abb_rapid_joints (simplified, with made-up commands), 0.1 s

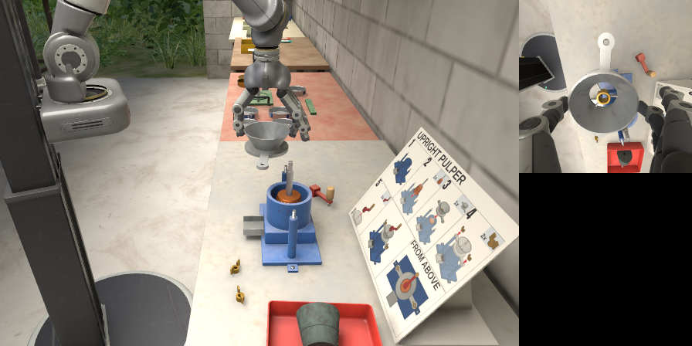R joints 4 23 -31 114 3 53 -29, 479 -249 245, 2 -1 -100, 86 -50 3, 111, tips 0 -72 176, 30 99 175, 0 63 178, -30 96 176. Torso joints 834. Camera 78 -1076 623, 36 80 -48, 91 -41 0
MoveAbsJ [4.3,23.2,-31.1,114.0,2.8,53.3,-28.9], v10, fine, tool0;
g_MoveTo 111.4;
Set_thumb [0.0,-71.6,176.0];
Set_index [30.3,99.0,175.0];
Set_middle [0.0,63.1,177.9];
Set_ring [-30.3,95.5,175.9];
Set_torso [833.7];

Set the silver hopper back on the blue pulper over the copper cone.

MoveAbsJ [10.2,23.9,-31.2,106.7,-0.8,61.1,-37.9], v400, fine, tool0;
g_MoveTo 96.5;
Set_thumb [0.0,-63.1,177.1];
Set_index [30.3,98.7,175.1];
Set_middle [0.0,50.5,178.3];
Set_ring [-30.3,95.6,175.8];
